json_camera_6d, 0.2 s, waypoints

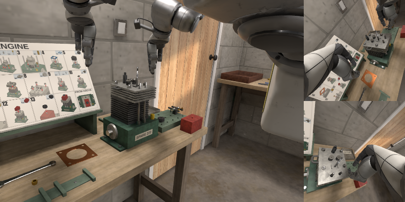R -1 -125 779, -7 94 35, -12 -35 93, 12, tips 15 31 134, 17 70 135, 7 47 80, -11 43 71. L -190 -122 601, -6 96 29, 20 29 -93, 11, tips 15 -31 134, 17 -70 136, 6 -47 80, -11 -43 71. Base. Camera 422, 6 -95 -29
{"right": {"position": [-0.001, -0.125, 0.779], "rotation": [-0.990, -0.018, -0.138, -0.123, -0.354, 0.927], "gripper": 0.012, "thumb": [0.015, 0.031, 0.134], "index": [0.017, 0.070, 0.135], "middle": [0.007, 0.047, 0.080], "ring": [-0.011, 0.043, 0.071]}, "left": {"position": [-0.190, -0.122, 0.601], "rotation": [0.977, -0.006, 0.212, 0.205, 0.294, -0.934], "gripper": 0.011, "thumb": [0.015, -0.031, 0.134], "index": [0.017, -0.070, 0.136], "middle": [0.006, -0.047, 0.080], "ring": [-0.011, -0.043, 0.071]}, "base": [0.000, 0.000, 0.000]}

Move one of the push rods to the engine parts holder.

{"right": {"position": [-0.009, -0.114, 0.771], "rotation": [-0.997, -0.045, -0.056, -0.035, -0.365, 0.930], "gripper": 0.012, "thumb": [0.015, 0.031, 0.134], "index": [0.016, 0.071, 0.135], "middle": [0.007, 0.047, 0.081], "ring": [-0.011, 0.043, 0.072]}, "left": {"position": [-0.190, -0.122, 0.600], "rotation": [0.977, -0.006, 0.212, 0.204, 0.295, -0.933], "gripper": 0.011, "thumb": [0.016, -0.031, 0.135], "index": [0.017, -0.069, 0.136], "middle": [0.006, -0.047, 0.080], "ring": [-0.011, -0.043, 0.071]}, "base": [0.000, 0.000, 0.000]}
